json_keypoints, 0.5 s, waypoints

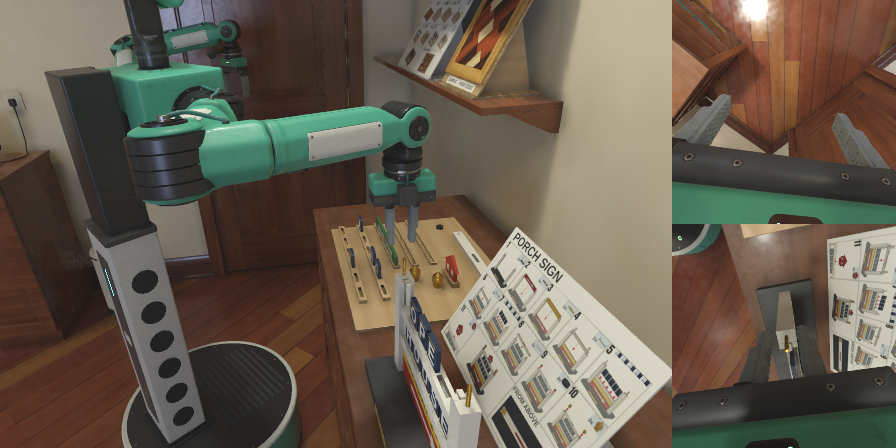R 195 -655 314, -1 -1 -100, 82 -57 0, 28. L 477 376 434, 0 0 -100, 0 100 0, 110. Base. Camera -369 -1130 705, 58 68 -44, 74 -67 -5
{"right": {"points": [195.5, -653.8, 433.7, 174.9, -641.6, 313.7, 214.2, -668.9, 313.7]}, "left": {"points": [477.0, 375.7, 553.8, 476.8, 440.7, 433.8, 476.8, 310.7, 433.8]}, "base": [0.0, 0.0, 0.000]}

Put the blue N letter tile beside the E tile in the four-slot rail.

{"right": {"points": [309.3, -518.8, 337.5, 289.2, -505.9, 217.5, 328.6, -533.2, 217.6]}, "left": {"points": [477.1, 375.5, 553.7, 476.9, 440.4, 433.7, 476.9, 310.4, 433.8]}}
